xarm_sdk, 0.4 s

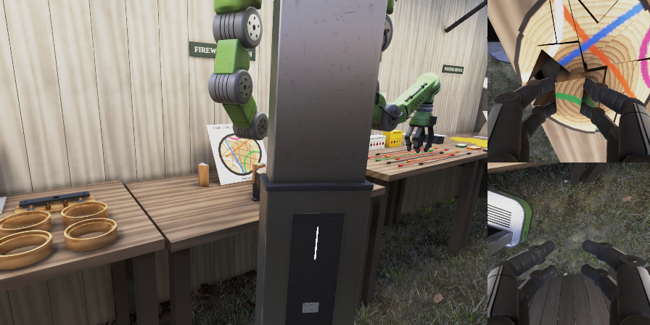R 275 -567 249, 0 0 -100, 36 -93 0, 33, tips 19 -25 147, 18 25 146, -18 25 147, -18 -25 146. L 383 -52 135, 0 0 -100, 99 17 0, 30, tips 19 23 146, 18 -22 146, -18 -21 146, -18 21 146. Base. Camera -880 268 484, 96 -10 -25, -10 -100 2
right.set_servo_cartesian([275.0, -567.0, 249.4, -179.9, 0.0, 21.3])
right.set_gripper_position(226)
right.move_thumb(18.8, -24.6, 146.5)
right.move_index(18.4, 24.8, 146.5)
right.move_middle(-18.4, 24.7, 146.7)
right.move_ring(-18.4, -24.5, 146.5)
left.set_servo_cartesian([382.7, -51.5, 135.5, -179.8, -0.2, 99.7])
left.set_gripper_position(199)
left.move_thumb(18.5, 23.1, 146.1)
left.move_index(18.4, -22.4, 146.3)
left.move_middle(-18.4, -21.0, 146.2)
left.move_ring(-18.4, 21.0, 146.1)
base.move(0.0, 0.0, 0.0)

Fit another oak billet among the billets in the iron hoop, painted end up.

right.set_gripper_position(227)
right.move_thumb(18.8, -23.9, 146.4)
right.move_index(18.4, 24.9, 146.4)
right.move_middle(-18.4, 24.8, 146.6)
right.move_ring(-18.4, -24.6, 146.4)
left.set_servo_cartesian([383.3, -51.4, 133.2, -179.9, -0.1, 99.7])
left.set_gripper_position(108)
left.move_thumb(18.5, 24.2, 146.1)
left.move_index(18.4, -21.4, 146.3)
left.move_middle(-18.4, -20.0, 146.2)
left.move_ring(-18.4, 20.0, 146.1)
base.move(0.1, -0.1, 0.0)
